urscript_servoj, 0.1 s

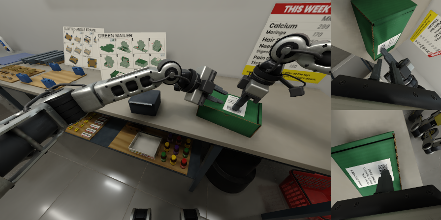R joints 105 63 -98 106 -79 84 -14, 444 -270 90, 10 14 -98, -83 55 0, 0. L joints 77 11 -75 91 -91 41 -73, 439 -193 141, 7 -88 -46, 53 -36 77, 22. Torso joints 304. Base. Head 0 42. Camera 124 0 364, 74 0 -67, 0 -100 0
servoj([1.8402, 1.0993, -1.7163, 1.8414, -1.3860, 1.4600, -0.2493]) # right
rq_move(255) # right
servoj([1.3487, 0.1950, -1.3012, 1.5867, -1.5851, 0.7189, -1.2714]) # left
rq_move(203) # left
set_torso([0.304])
set_base([0.000, 0.000, 0.0000])
set_head([0.0023, 0.7348])

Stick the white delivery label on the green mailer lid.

servoj([1.8245, 1.1006, -1.7216, 1.8413, -1.3947, 1.4440, -0.2532]) # right
servoj([1.3480, 0.1938, -1.3013, 1.5837, -1.5837, 0.7191, -1.2740]) # left
